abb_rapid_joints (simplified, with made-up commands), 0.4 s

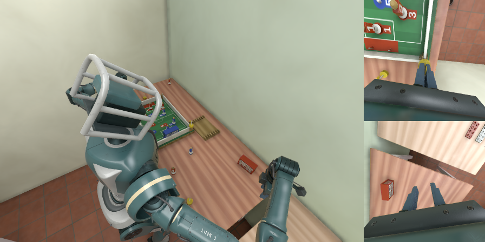R joints 98 67 -90 95 -86 96 -96, 461 -388 209, 1 0 -100, -84 -54 -1, 32. L joints 96 117 -102 100 86 -84 -114, 209 620 107, 0 0 -100, -99 13 0, 3. Torso joints 387. Base. Camera 8 -433 925, 38 58 -72, 84 -54 1
T_ROB_R: MoveAbsJ [97.8,67.5,-90.2,94.6,-86.5,96.3,-95.6], v10, fine, tool0;
T_ROB_R: g_MoveTo 32.1;
T_ROB_L: MoveAbsJ [96.3,117.0,-101.6,99.9,86.0,-84.2,-114.2], v10, fine, tool0;
T_ROB_L: g_MoveTo 2.8;
Set_torso [386.7];
Set_base [0.0,0.0,0.0];

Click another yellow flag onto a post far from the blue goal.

T_ROB_L: MoveAbsJ [96.0,116.7,-103.1,99.4,85.9,-82.5,-114.3], v30, fine, tool0;
T_ROB_L: g_MoveTo 0.0;
Set_base [0.0,0.1,0.0];
